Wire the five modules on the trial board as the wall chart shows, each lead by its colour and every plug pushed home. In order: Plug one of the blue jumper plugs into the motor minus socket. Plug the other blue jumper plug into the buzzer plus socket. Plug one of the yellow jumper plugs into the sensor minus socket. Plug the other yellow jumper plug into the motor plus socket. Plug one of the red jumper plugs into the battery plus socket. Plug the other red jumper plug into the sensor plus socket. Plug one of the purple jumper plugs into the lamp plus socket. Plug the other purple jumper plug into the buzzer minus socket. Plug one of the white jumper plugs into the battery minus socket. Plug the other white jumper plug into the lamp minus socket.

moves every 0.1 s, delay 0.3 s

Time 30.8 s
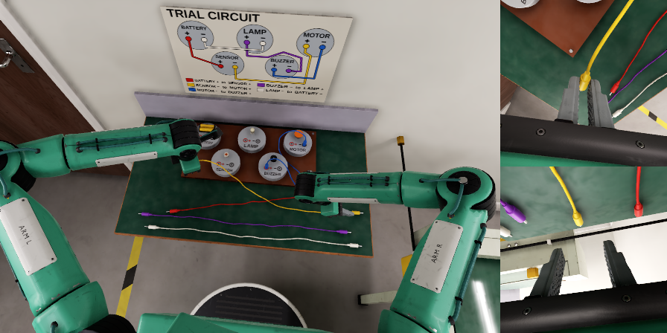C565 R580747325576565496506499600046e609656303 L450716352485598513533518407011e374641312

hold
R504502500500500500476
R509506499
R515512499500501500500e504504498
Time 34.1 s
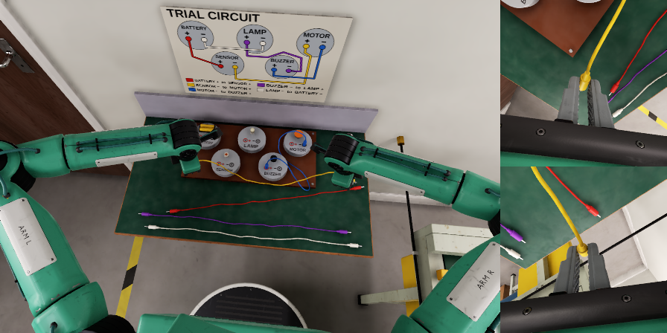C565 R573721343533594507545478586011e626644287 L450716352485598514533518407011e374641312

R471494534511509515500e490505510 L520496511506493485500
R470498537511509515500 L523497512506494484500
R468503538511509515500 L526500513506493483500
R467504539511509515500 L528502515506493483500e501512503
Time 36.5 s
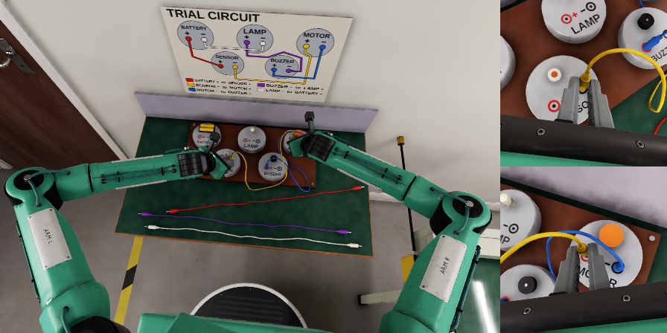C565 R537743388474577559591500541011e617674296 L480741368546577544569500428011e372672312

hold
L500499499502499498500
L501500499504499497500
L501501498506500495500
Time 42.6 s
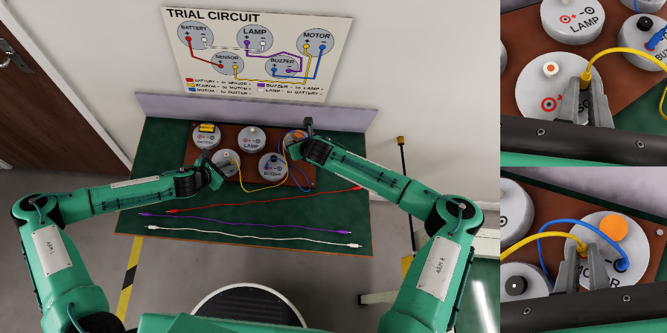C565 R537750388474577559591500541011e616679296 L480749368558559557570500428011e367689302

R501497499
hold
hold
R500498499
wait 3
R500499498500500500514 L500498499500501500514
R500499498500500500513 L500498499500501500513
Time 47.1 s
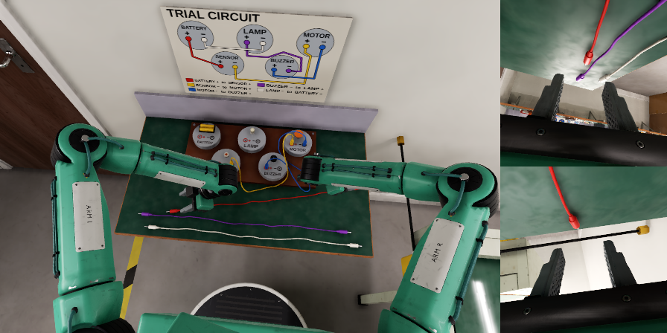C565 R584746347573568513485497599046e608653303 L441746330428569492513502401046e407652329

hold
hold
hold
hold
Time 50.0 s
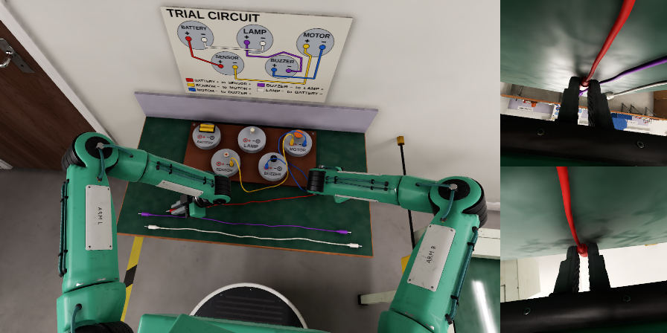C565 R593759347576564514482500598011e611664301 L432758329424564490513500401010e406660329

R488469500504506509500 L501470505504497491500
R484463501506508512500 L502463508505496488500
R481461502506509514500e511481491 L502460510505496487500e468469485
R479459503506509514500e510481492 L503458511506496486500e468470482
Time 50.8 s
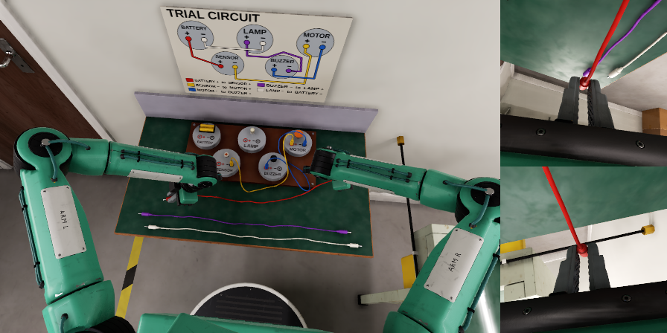C565 R582737349558581512501485599011e620652295 L433735334444583494522507403010e385641319

R453481507507509515500 L507481526506496486500
R446486508506509515500e483501514 L507487530506496486500
R444489508506510515500e478502517 L507489531507496486500
R443489509507510515500e477503517 L508489531507496486500
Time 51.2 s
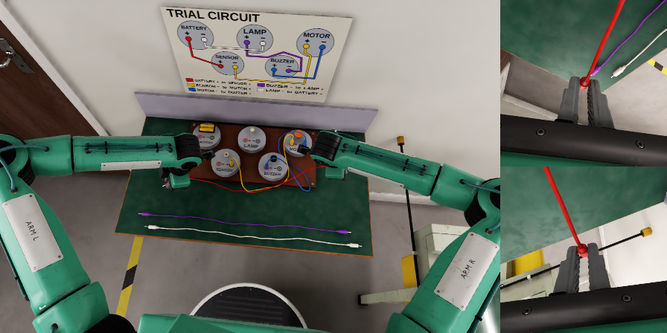C565 R568724351541590514519477595011e619649295 L436722342463593498530510405010e375637312

R444489508507509515500 L509489530507496485500
R444491508507508515500 L509491530507496486500
R444493509507509514500 L509493531506496486500
R443497510507509514500e472510516 L509497531506496487500e499507501
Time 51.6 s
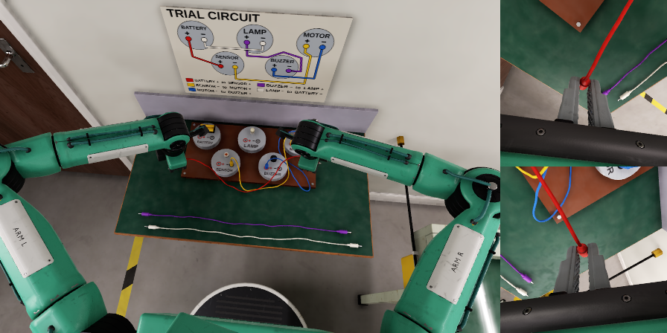C565 R544719356523596518538474589011e609650302 L439717356483598505538511408010e370638309

R443501511506508513500e470511516 L508501530506496488500
R444503510506507513500e469511515 L509502530506496488500
R445503510506507513500 L509503530506496488500
R444503510506508513500 L509503530506497488500
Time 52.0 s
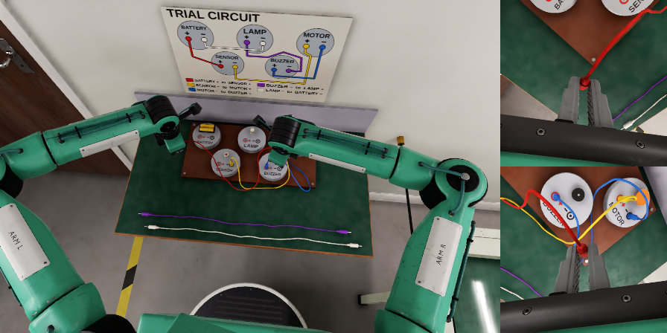C565 R519717360507596526554475580011e598654309 L443716370502599513545511412010e369641308

R444504511507508512500 L509502530506497488500
R445503511507507512500 L509503530506497488500
R446504510506507513500e464515508 L509504529505496488500e506513506
R453509508506508513500 L508509525505496488500
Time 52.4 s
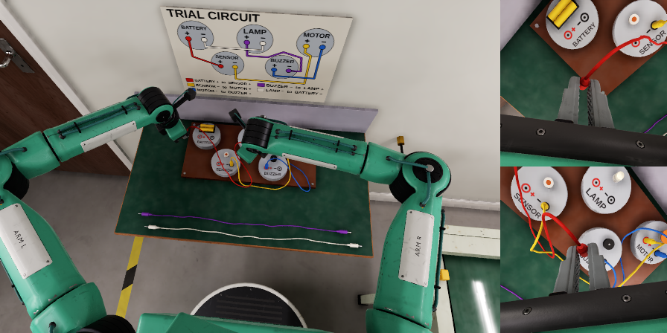C565 R495719365493594533567480571011e583660315 L446717383518596521552509415010e369647309

R464515506507508512500 L507515520506497488500
R479525502507507512500 L505526512506497489500
R491533499506507512500 L503533505505496489500
R500538497506507512500e509535493 L502537500505496489500e494527495
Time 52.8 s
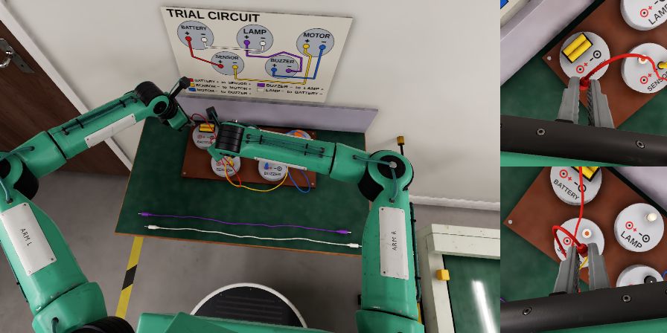C565 R474722370481588543578487561011e571667317 L449720395533590529557505418010e370654311

R503536496505506510500e510532492 L501536498505497490500e496525494
R503527496504504507500e507526492 L501527498504498493500e497521497
R503518497503503505500e504519494 L500517498502499495500e499515498
R502509498 L500508498
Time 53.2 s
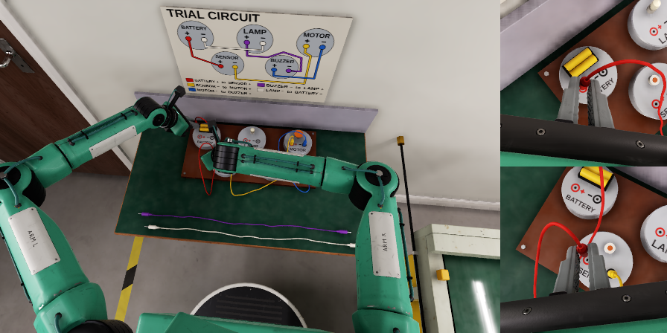C565 R470737370472580553585496552011e573680315 L450734398545581538562502422010e367664309

hold
L502499498501500500500
hold
L501499499500500500500
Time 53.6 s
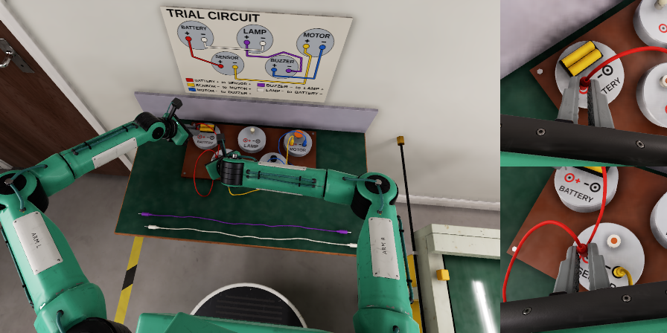C565 R470744369469577556587500549011e575685313 L450741398550577541563500423010e367668308

hold
hold
hold
hold
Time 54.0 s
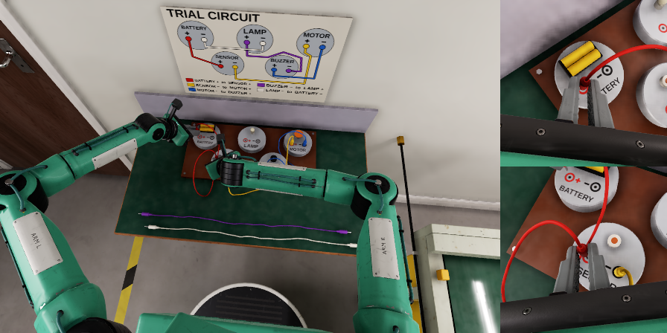C565 R470744369469577556587500549011e575685313 L450741398550576541563500423010e367668308

L502498498
R502498499
L502498498
hold
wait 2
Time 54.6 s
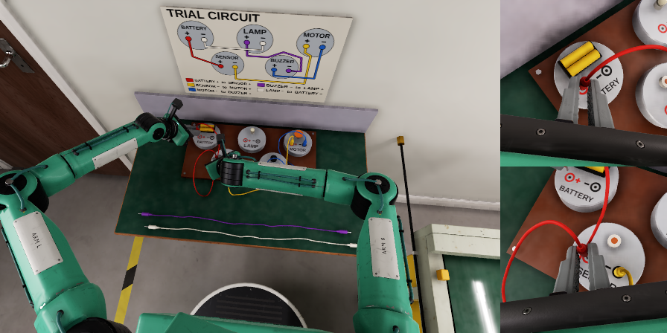C565 R470743369469577556587500549011e575685313 L450741398550576541563500422010e367668308

R501500498 L500500499
R501502497 L501502498
R502504497 L502503498
R501505498 L502504498
R501505499 L501504499
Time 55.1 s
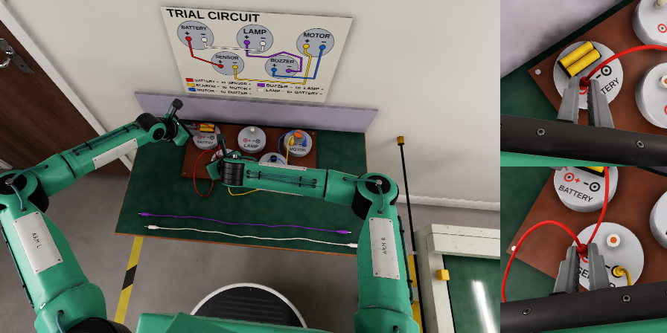C565 R470744369469577556587500549011e575686313 L450742397550576541563500423010e367668308

R501505499 L500504499
R501505499 L500504499
R501505499 L501504499
R500504499 L501504499
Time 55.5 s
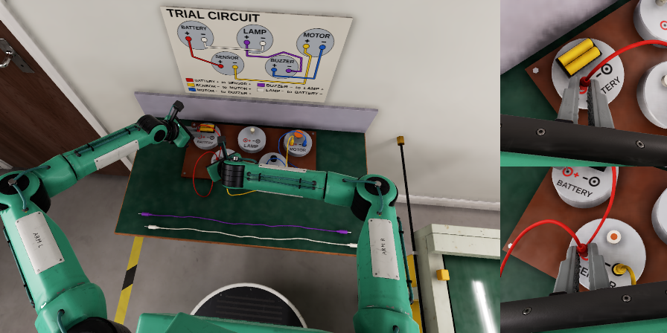C565 R471746368469577556587500549011e575687312 L450744397550576541563500422010e367669308

R500505499 L500505499
R500506499 L500506499
R501507499 L500507499
R501507499 L500507499
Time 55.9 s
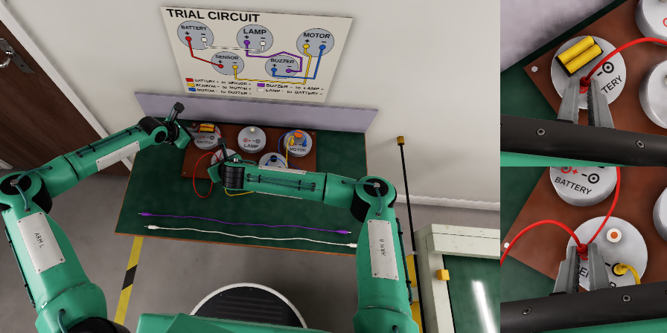C565 R471748368469576557587499549011e575689312 L451746397550576541563500422010e367670308

R501509499 L500508499
R500511499 L500510499
R500512499 L500512499
R500512499 L500511499
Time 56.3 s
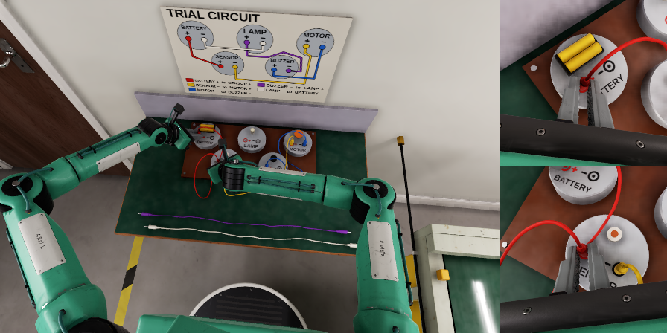C565 R471750368469576557587499549011e575690312 L451747397551576542563500422010e368671308

R500500500500500500500 L500500500500500500500
R500500499499500500500 L500500499499500501500
hold
hold
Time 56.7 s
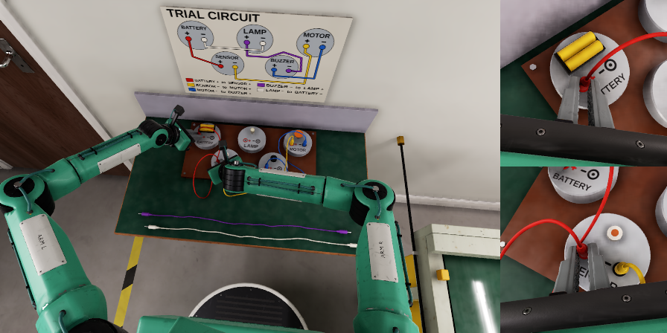C565 R471750368469575558587499549011e575691311 L451748397551575542563500422010e368673308

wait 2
R500499499499500500500 L500498499
R500497499 L500497499
hold
R500497498500500500500
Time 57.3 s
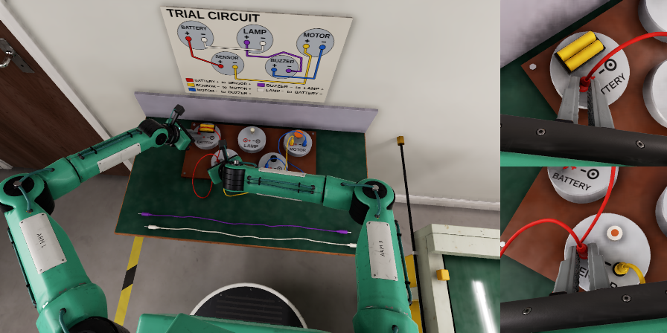C565 R471750368469576557588500548011e575691311 L450748397551576541563500422010e368672308

hold
hold
R501498499
hold
hold
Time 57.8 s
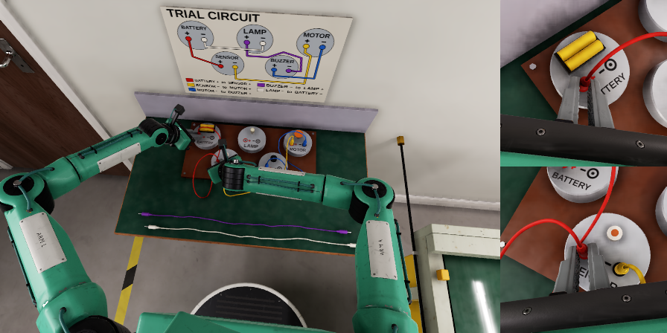C565 R471750369469577556588500548011e575690311 L450748397550576541563500422010e367672308

hold
R501498499500500500515 L500497499500500501515
R501498499500500500513 L500497499500500501514
R501500498 L501498498
hold
R502498498 L500497498
R503492495 L498493496
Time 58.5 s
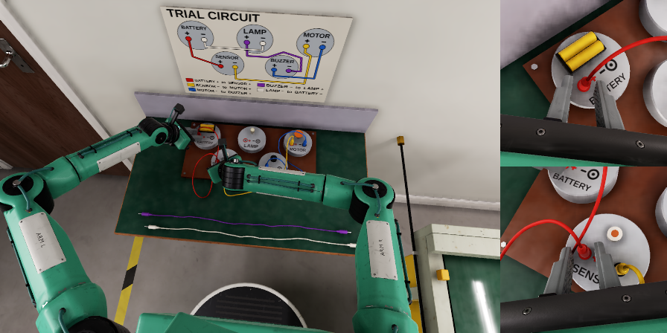C565 R471750368469577556587500548024e575690312 L450748397550577541563500422024e368671308

R506485490500499499500 L494486492500500501500
R511477486498498497500 L491478488499501504500
R515471484496497494500 L490472485498503507500
R518468485493495490500e509465507 L491469484496505511500
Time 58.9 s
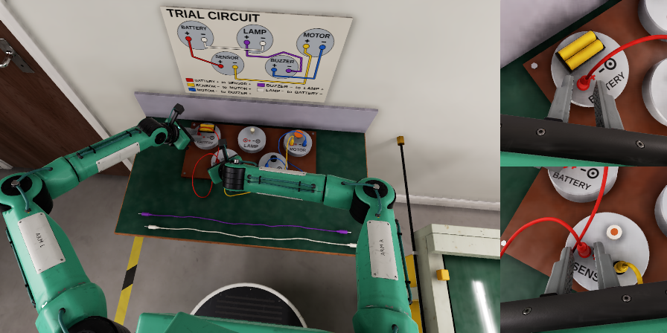C565 R471748367469577556587500548024e577689312 L449746396550577541563500422024e366670307

R521468486491493487522 L493470483495506514522
R524469486490492485500e502477504 L493471482495506516500e504473504
R527474483490492485500e506466503 L492475480495506517500
R532482480490492485500e511464501 L491482476495507517500
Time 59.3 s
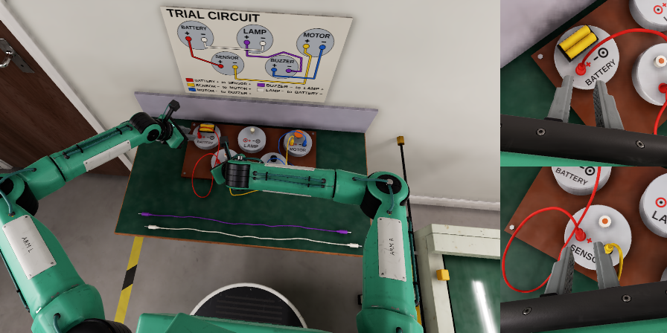C565 R478736361475584549584494554025e581676314 L445735391542584535559505419024e362661305

R538489478490492485500 L489491471494507517500
R542498475490492485500 L488497468494506517500
R545502474490492485500 L488500467494506517500
R546502474490492485500 L487502467495507518500
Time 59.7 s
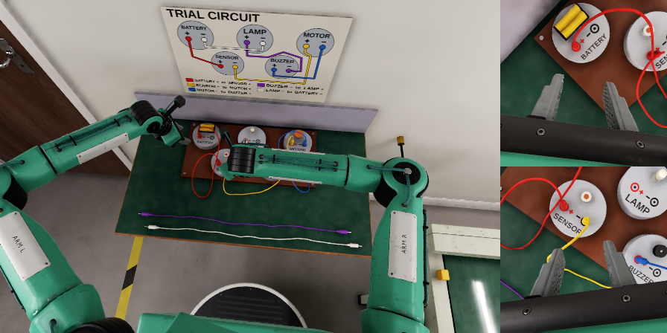C565 R490727354489593534575485565046e586664314 L441726382523594526549512414046e363652305

R546501473490492485500e517487493 L486502466495507517500e504489502
R545502473490492485500e515487493 L486501466494506517500e503492502
R546501474490492484500 L486501466494506517500e506491504
R546501474490492484500 L488501466494507517500e507490505
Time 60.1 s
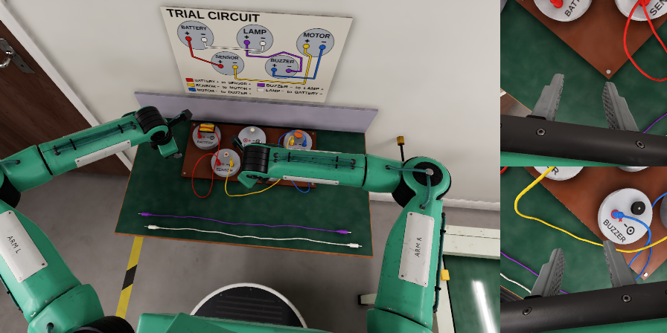C565 R508727344506598520563480575046e595659311 L435726368501598518537516408046e363647304

R546501474490492485500 L488501467494507517500e510491507
R545503474489492485500 L487502467495506517500
R544505476490493484500 L487505468495506517500
R540510477490493484500 L488510471494507517500
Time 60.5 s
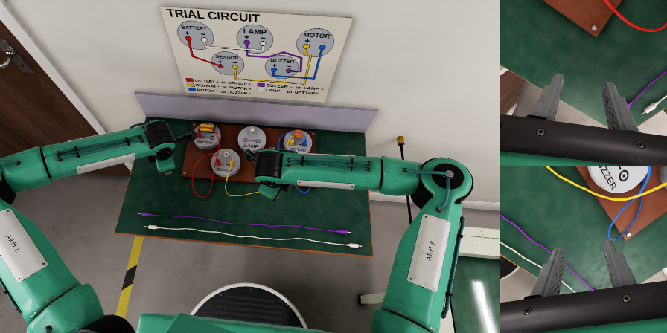C565 R527728333525596509548480585046e602655307 L429727354479597511524516404046e365643305

R537517478490492484500e502500499 L489516473494507517500
R534522480490492485500e493492503 L490520475495506517500e521506518
R532523482490492485500e491495505 L491522475495506517500e525508520
R531522482491492485500e492505505 L491522477495506517500e528510521
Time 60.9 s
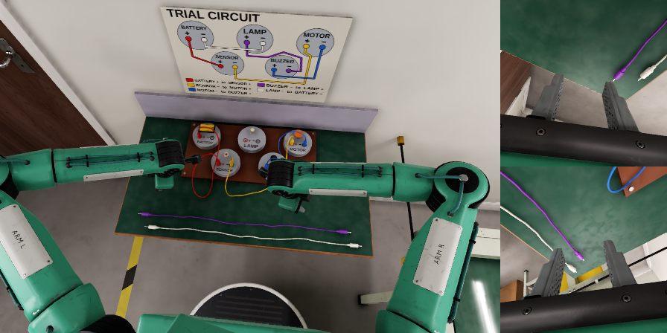C565 R544731323545589499534484592046e605654305 L424731342457590507511513401046e369643309

R531524481491492485500e494515504 L491524477495506516500
R529522483491493486500e494514504 L492521478495506515500
R524519485492494488500e494513504 L493518480496505513500
R518513489494495491500e495508504 L495513486497504510500
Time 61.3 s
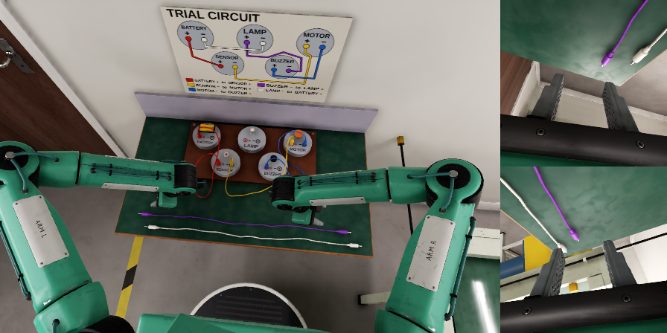C565 R558741315564577494520491598046e602655307 L420740332436577506499507400046e380648317

R511507493497497495500e496506501 L497508491498502506500
R504503497499499498500 L499503496499501503500
R501500498 L500500498
hold
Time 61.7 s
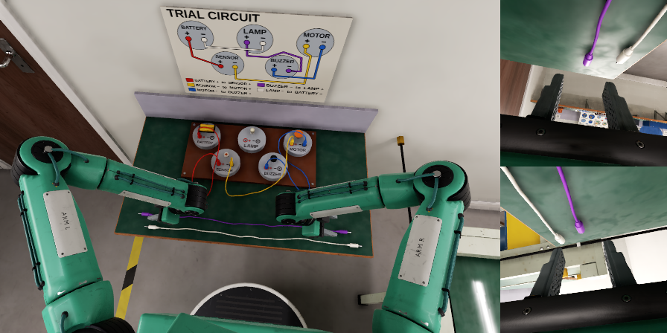C565 R567749310576565492511500599046e600659308 L417748325425565507492501400046e387653322

hold
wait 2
R500500500 L499500500
hold
hold
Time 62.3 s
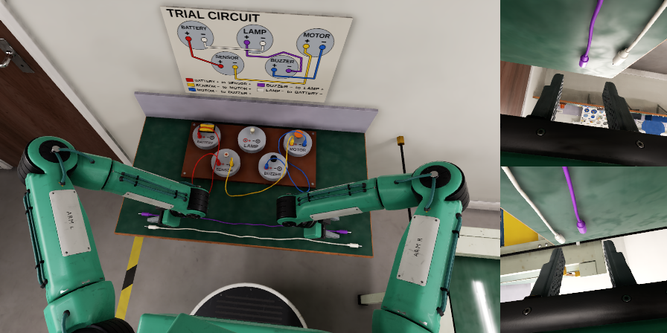C565 R568749309576564492510500599046e600659308 L417748324424564507491500400046e388654322

hold
R504503498500500500476 L496502499500500500476
R509506498 L491505500
R516511497 L485510501
R518515497 L482514501
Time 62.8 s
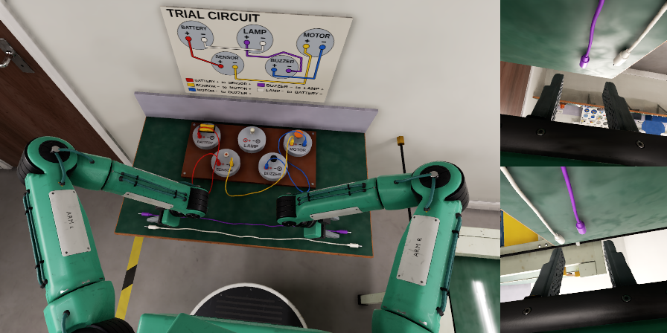C565 R568750309576564492510500599043e601660308 L416749325424564507491500400036e387654322

R515517497 L485516501
R509516498500499500500e502506499 L491515500e494514497
R504512499e497508501 L496511500e495516496
R501507500 L499507499e496515497
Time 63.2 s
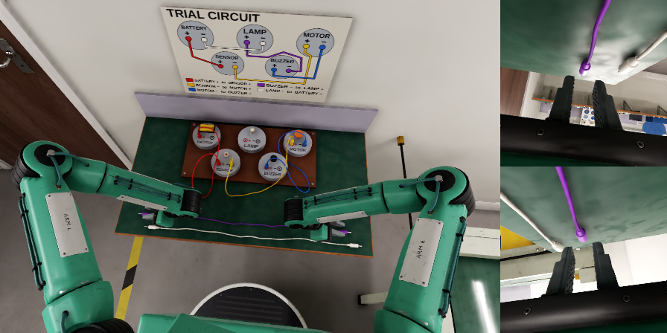C565 R575756308576564492511500599022e604662306 L409755325424564507491500400022e383657320

R500503499 L500503499
hold
hold
R500502499500500500478 L501500499500500500478
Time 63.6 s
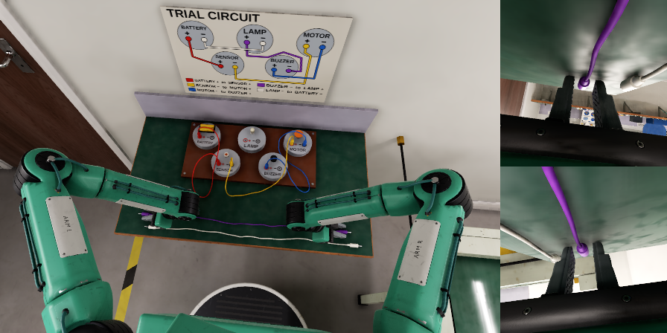C565 R576759308577564492510500600022e604664306 L408758325424564507491500400022e381662319

hold
hold
hold
R501502500501500501500
hold
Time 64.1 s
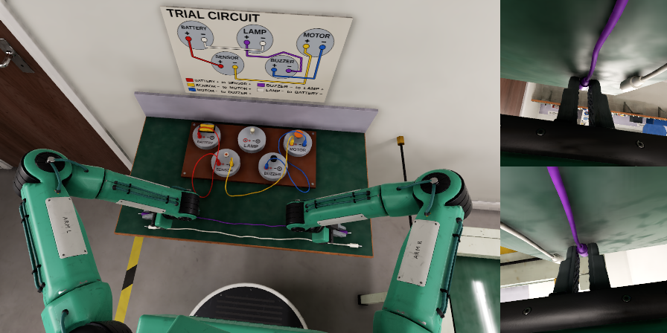C565 R575759308577563492510501600011e604664306 L408758325424564507491501400011e381662319

L500500499
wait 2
R500497501501501502500 L501495500500500498500
R499490502502501504500 L503489501500499496500
R497479503504503506500 L506478504501498493500
R495469504506504509500 L508469506502498491500
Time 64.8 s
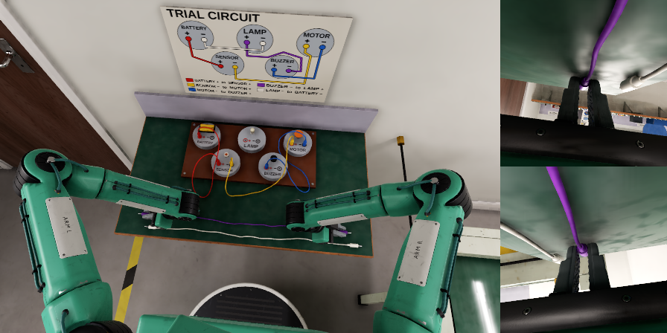C565 R575759308577564492510501600011e604664306 L408758325424564507491501400011e381662319

R493462506507506512500 L511461508502497487500
R492458507508507513500 L514458510502496485500
R491456509508507514500e524471479 L516455512503495484500e477474480
R490457510509507514500e523473478 L517456513503495484500e480477481
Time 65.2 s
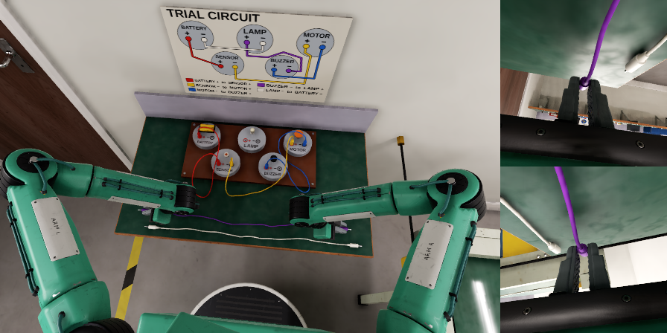C565 R574749310569572493515495599011e613655300 L411748328431573506494503400011e373653313

R488461513509507515500e520480480 L521460516503496484500e485482484
R485467515508507515500e516486483 L525466520503496484500e493488491
R482475520508507515500 L532474526503495483500e502493500
R478482523509508515500 L537482530502495483500e508498507
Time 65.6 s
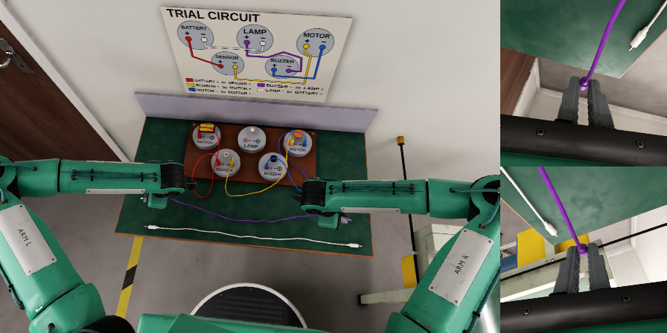C565 R570732314552586497527487595011e623645291 L418730333450587506502507400011e364643305

R475486526509508515500 L541487532503496483500e512501511
R475488526509507515500 L542489533503496483500e515502513
R474489526509507515500 L543489533504496483500e517503514
R474490527509507515500 L544490534504496483500e517504514
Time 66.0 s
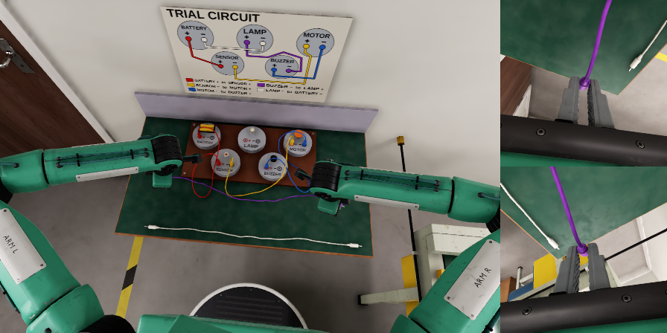C565 R561722323532595504541483590011e625642288 L432720345472596506510509401011e366641306

R473493527509506514500 L544494533503496484500
R473497528509506514500 L545498534503496484500
R473501528508506514500 L545502534503496485500
R472503528508506513500 L545504535503496485500
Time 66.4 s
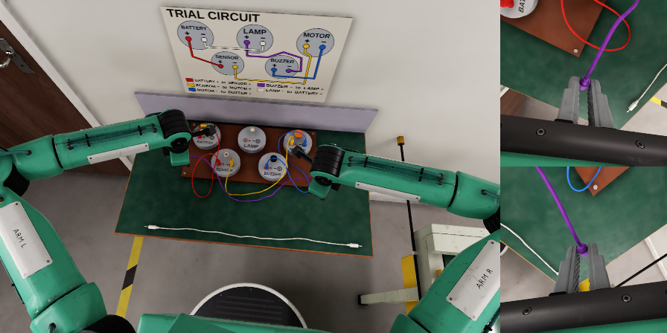C565 R550718335512598514554482582011e624644289 L451715359496599510519510402011e374643312

R472504528508506513500 L545505535503497486500e528516518
R472504528508506513500 L545506534504497486500e529517517
R473504528508506513500 L545505533504496485500e528518515
R474505527508506513500 L543506532503496485500e529520514
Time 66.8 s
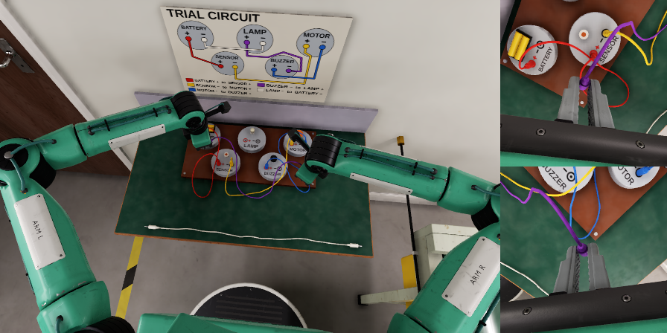C565 R538718348495597525564484575011e621649293 L470716374517598513527508404011e384649320

R478511523508506512500e493518507 L537511529503496486500
R483517517508506512500e497520504 L529519521503496487500
R490526509508505512500 L516527512503497487500
R496535501507505511500 L505536503503497488500
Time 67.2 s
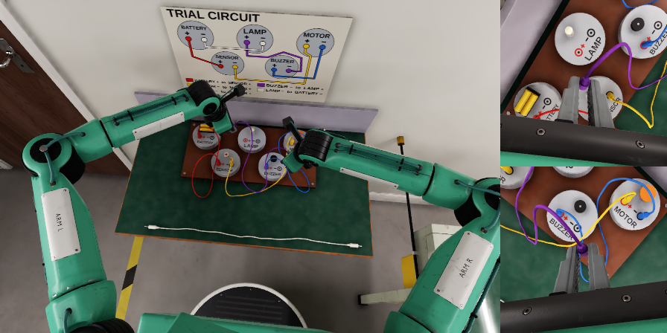C565 R527721360480591536574489567011e618656297 L488718389536592518533505406011e395656325

R500538497506505510500 L498538499503497488500
R502536495506505509500 L497536496502497489500
R503527496504503507500 L496528497502498492500
R502517497503502505500 L498518498501499495500
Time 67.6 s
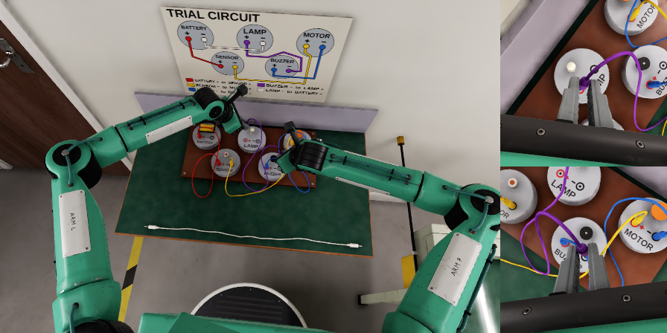C565 R524733364469583547580496560011e620668294 L494730394551583523538502408011e394669324

R501508498 L499508498
hold
hold
hold
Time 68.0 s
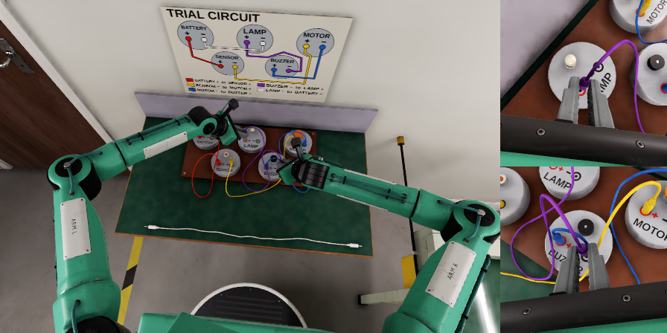C565 R525743363464577553583500556011e622677290 L493741393559577526541500409011e391677322

R500501499 L499500499
R499503500 L499502499
R499504500 L499504499
R500504500e497500502 L499505499e503502501
R500504499e498500502 L499505499e503501500
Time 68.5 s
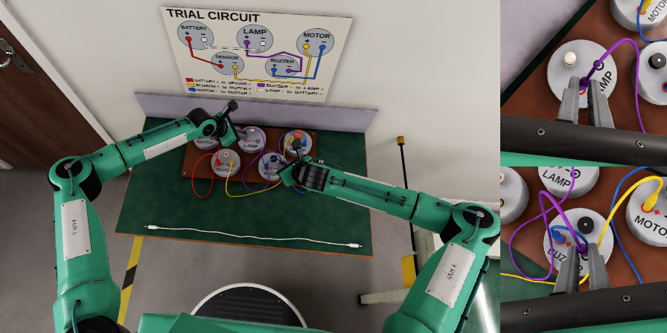C565 R525744363464577553583500556011e622678290 L493742393559577526541500409011e391677321

R500504499e498502501 L500504499
R500505499e498503501 L500505499
R500505499 L500505499
R500505499 L500504499
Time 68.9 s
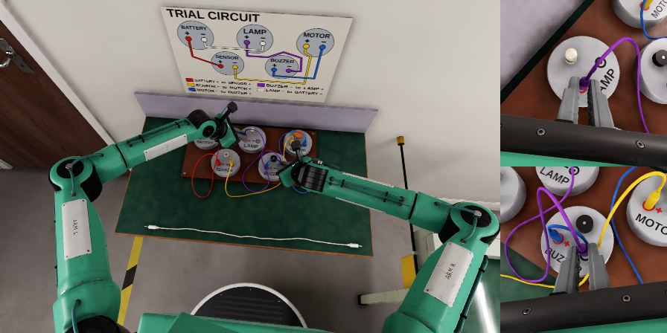C565 R524746363464577553583500556011e622678291 L493744393559577526541500409011e391678321

R500506500 L500505499
R500507499 L500506499
R500507499 L500507499
R500508500 L500507499
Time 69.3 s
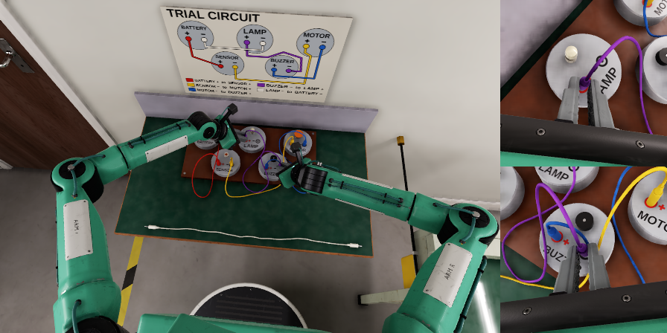C565 R524748363464577553583500556011e621679291 L493746393559577526541500409011e392679321

R500509500 L500509499
R500511500 L500511499
R500511500 L500512499
R500510499 L500509499
